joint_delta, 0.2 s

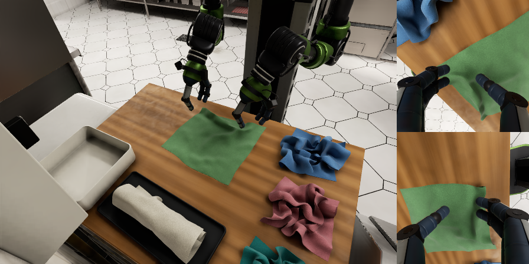R joints -26 -9 128 -22 -82 -151, 431 -102 86, 5 0 -100, -99 14 -5, 44, tips 0 -31 145, 12 29 146, -12 29 146. L joints -15 -7 127 16 -80 157, 441 99 86, 5 0 -100, 76 -65 3, 43, tips 0 30 146, 12 -30 147, -12 -30 147. Torso joints 686. Base. Camera 960 251 600, -57 -39 -72, -50 87 -7

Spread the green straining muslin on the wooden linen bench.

R513516485509496487499t500501500i500500500m500500500 L500516485490500514501t500500500i500500500m500500500 B500500500
